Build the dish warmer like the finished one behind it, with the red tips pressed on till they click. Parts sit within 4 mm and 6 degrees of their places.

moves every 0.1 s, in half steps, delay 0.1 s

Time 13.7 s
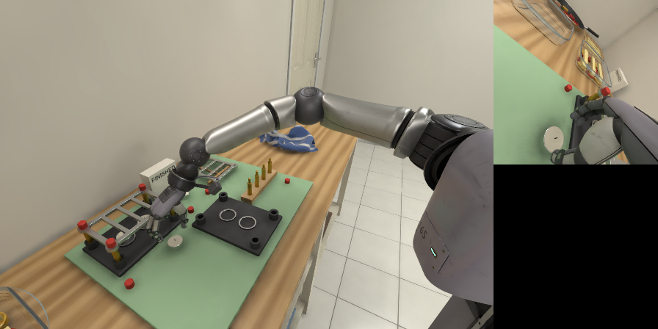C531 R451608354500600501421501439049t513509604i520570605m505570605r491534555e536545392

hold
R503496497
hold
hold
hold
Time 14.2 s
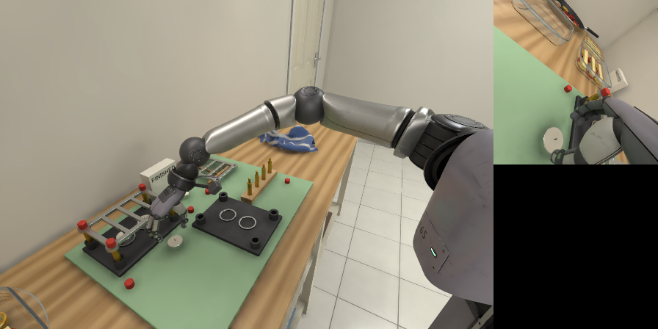C531 R451608354500600501421501439049t513509604i520570605m505570605r491534555e536545392

R501520499
R501540501499500501500
R501554501
R500550500t500505500i500496500m500496500
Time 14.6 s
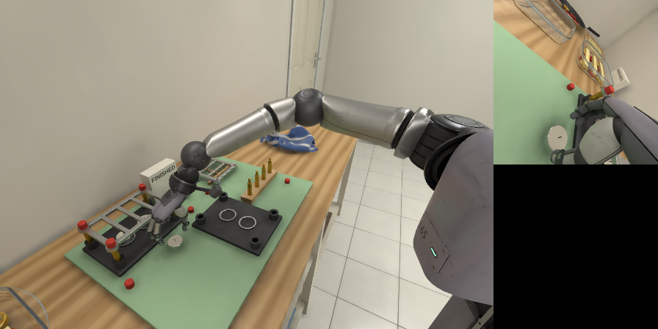C531 R451610354500600500421500439049t513509604i520570605m505570605r491534555e536546392

R501536499i500495500m500495500
R503520497t500505500i500495500m500495500
R503508497500500500500t500504500i500495500m500495500
Rt500504500i500495500m500495500
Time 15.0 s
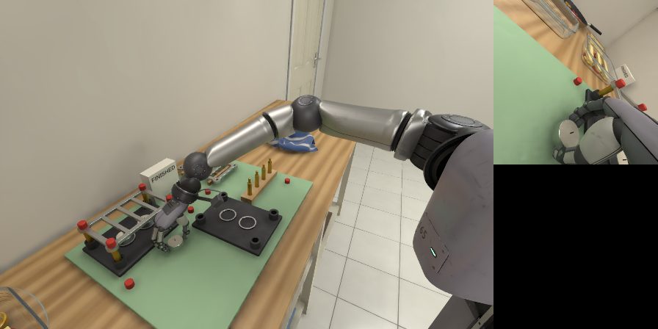C531 R451617354500600500421500439039t513514604i520565605m505565605r491534555e535550392

Rt500504500i500495500m500495500
Rt500501500i500495500m500495500
Rt500502500i500499500m500499500
R501498499t500507499i500498499m500498499r500500498
Rt500509498
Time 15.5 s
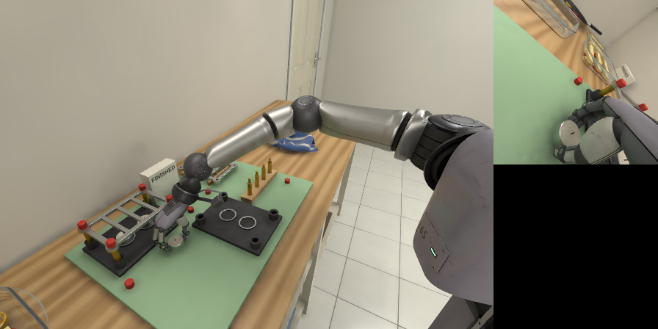C531 R451618354500600500421500439034t513515605i520561606m505561605r491534555e535550392

Ri500496499m500497499r500500497
Rm500496499
Rt501507499r500500498
R507486499r500500498
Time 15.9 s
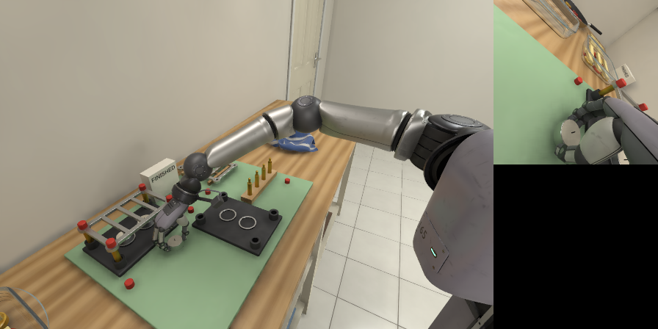C531 R451618354500600500421500439032t513517604i520561605m505561605r491534553e535550392

R517466503r500500498e515480518
R541452513e537464540
R572448524r500501498e561454561
R603454533e583452575
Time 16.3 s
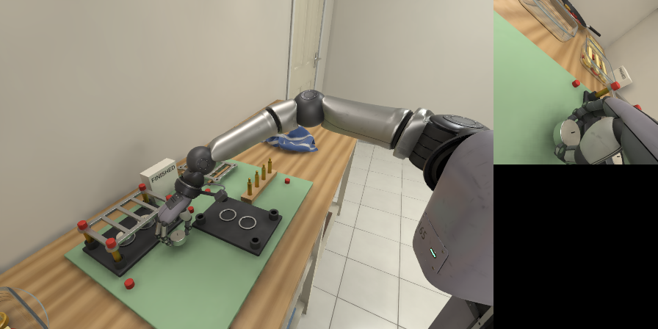C531 R455613355500600500421500439032t513516604i520561605m505561605r491534550e538547394

R620462539e597458578
R630474540e609470575
R631480542e617482570
R627490540e616498560
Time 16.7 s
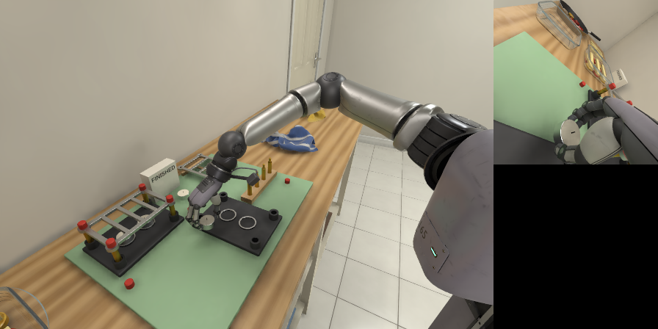C531 R475607362499600500421499439032t513516604i520561605m505561605r491535549e553540407

R619498537500500497500
R597512530
R571526520
R541530510
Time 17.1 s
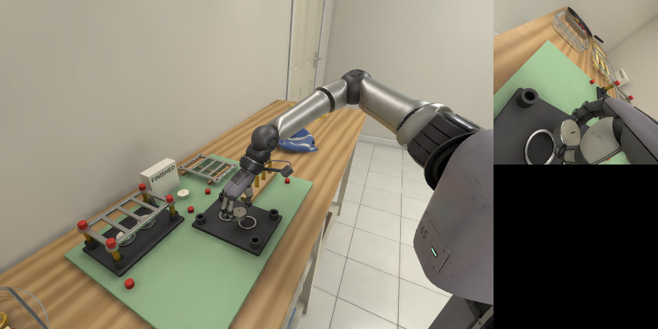C531 R493607368500600500421500439032t513516604i520561605m505561605r491535549e572540416

hold
R506510500
hold
hold
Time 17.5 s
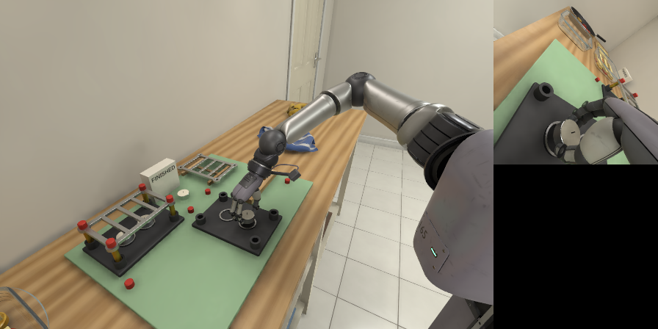C531 R497611369500600500421500439032t513516604i520561605m505561605r491535549e576542417

hold
hold
hold
R499500499
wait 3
R500500497
R500502497501500501500
R503506497
R503510497
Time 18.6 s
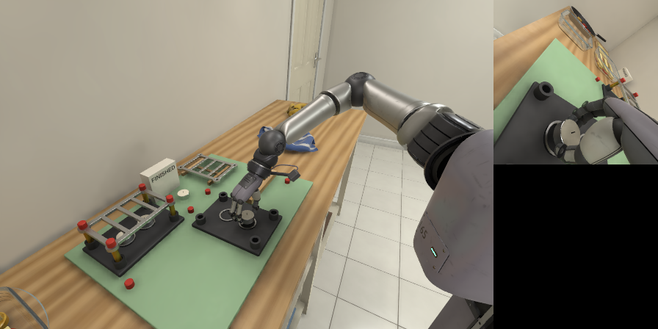C531 R497611369500600500421500439032t513516604i520561605m505561605r491535549e576542417

R501512499
R500514497
R500514497
R500514497
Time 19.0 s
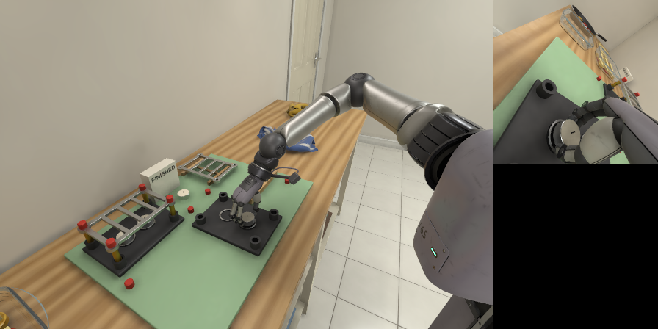C531 R497613369500600500421500439032t513516604i520561605m505561605r491535549e575543417

R501510499
hold
hold
R501502499t501506500i499497500m500497500r500501499
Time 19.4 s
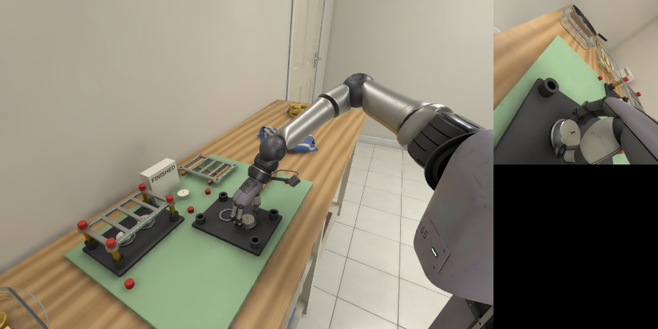C531 R497615369499600500421500439032t513516604i520561605m505560605r491535549e575543417

Rt500502500i500499500m500499500r500500499
R500500500t500499500i500501500m500501500r500499500
R500496500t500500499r500499501
R500476500500502500500t500499500i500502500m500502500r500500501
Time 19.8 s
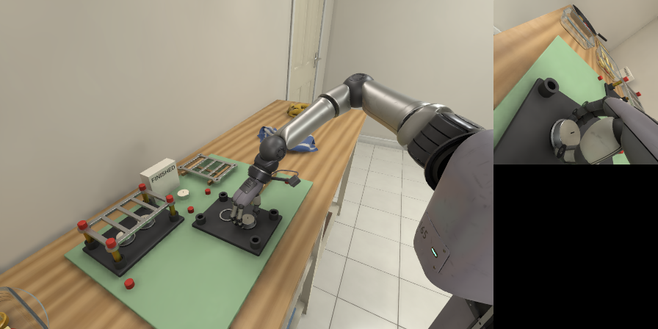C531 R497615369499600500421500439033t513515605i520561605m505561605r491535548e575543417

R496450501500504500500t500498500i500503500m500503500
R482424510500510500500t500493500i500507500m500508500r500500501
R462414521500516500500t500495500r500499503
R435428539500522500500i500505500r500499504e480480491
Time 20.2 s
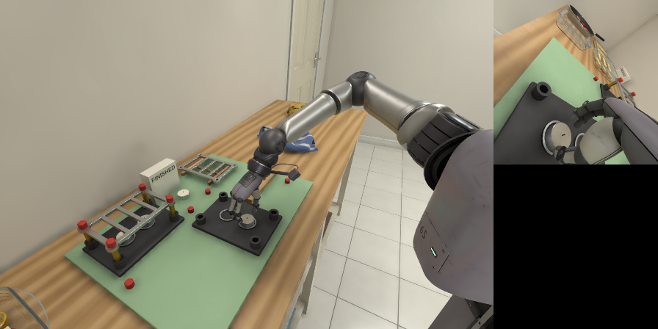C531 R496608370500600500419500441040t513512604i520565605m505565605r491535549e576541417

R411450555501526499500r500499504e456482484
R396478566501530499500m500501501r500500503e439488478
R391496569500532500500r500500502e429494474
R391510569500532500500
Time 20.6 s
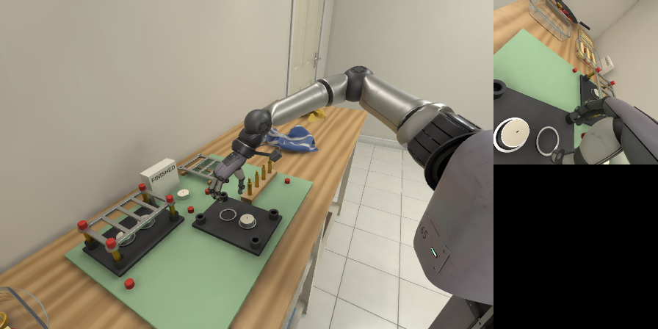C531 R486599377500600500413500451048t513509604i520570605m505570605r491534553e571538415

R391518569500532500500
R391522569500532500500
R389526567501530501500
R396526563501528501500
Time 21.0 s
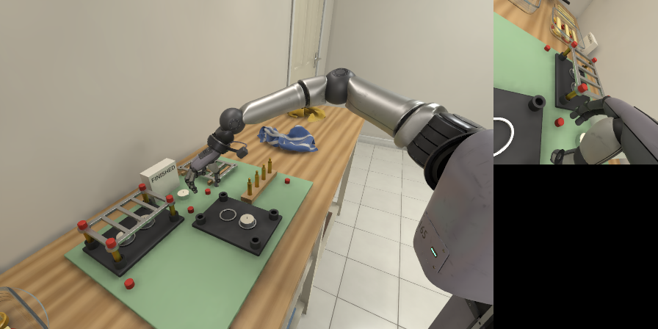C531 R465601390501600499405501470049t513509604i520570605m505570606r491534555e557539409

R408526558501524501500
R428528546501518501500
R445528535501512501500
R467522521
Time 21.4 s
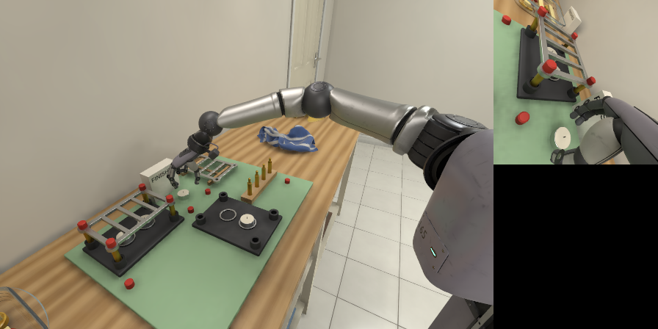C531 R449606401501600499401501484049t513509604i520570605m505570606r491534555e543545400

R486510508501504501500
hold
R501498499
hold
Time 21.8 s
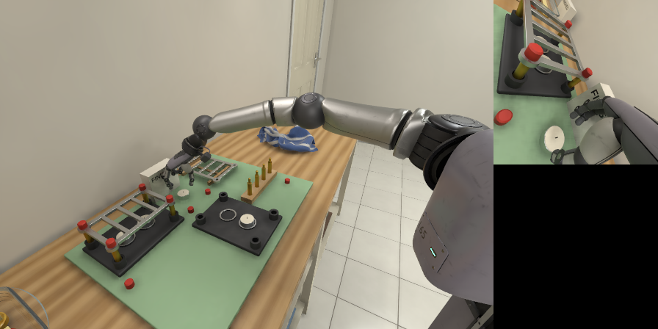C531 R445608404501600499401501487049t513509604i520570605m505570606r491534555e539549396

hold
R503518497501500501500
R503534497
R503548497
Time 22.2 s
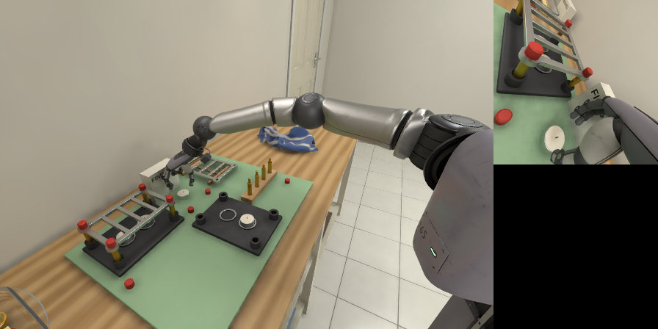C531 R445609404500600500401500487049t513509604i520570605m505570606r491534555e539550396

R500546497t500505500i500496500m500496500
R500534497i500495500m500495500
R500518497t500505500i500495500m500495500
Rt499504500i500495500m500494500
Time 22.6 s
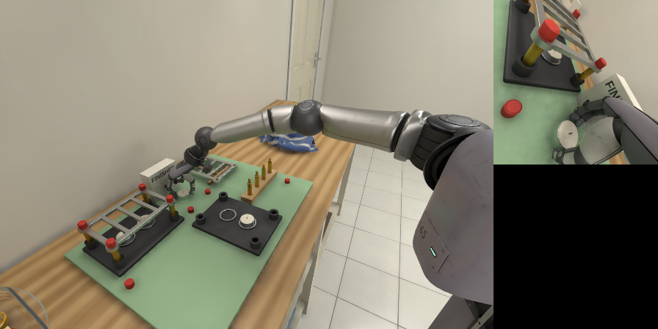C531 R445617403500600500401500487041t513513604i520566605m505566606r491534555e538554395

Rt499504500i500495500m500494500
Rt500504500i500495500m500494500
R503498497t500499500i500495500m500494500
Rt500502500i499499500m500498499
